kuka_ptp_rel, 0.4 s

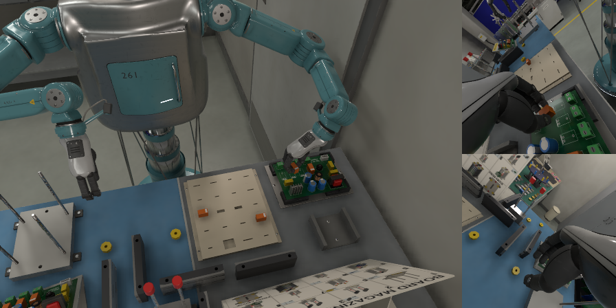R joints 82 47 -77 130 49 -91 78, 445 -157 198, 0 0 -100, 100 0 0, 34, tips 15 23 124, 21 71 125, 4 71 125. L joints 22 66 -20 89 102 -76 -74, 407 398 69, 1 0 -100, -24 97 -1, 10, tips 15 -34 124, 24 -59 125, 6 -59 125. Torso joints 362. Base. Camera 1000 47 892, -63 16 -76, 23 97 1

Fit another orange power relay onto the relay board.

R: PTP_REL {A1 0.00, A2 0.03, A3 0.01, A4 0.05, A5 0.00, A6 -0.01, A7 0.02}
L: PTP_REL {A1 4.54, A2 -3.06, A3 -2.57, A4 -11.03, A5 -0.91, A6 -9.33, A7 -16.71}
L: GRIP(0.0)
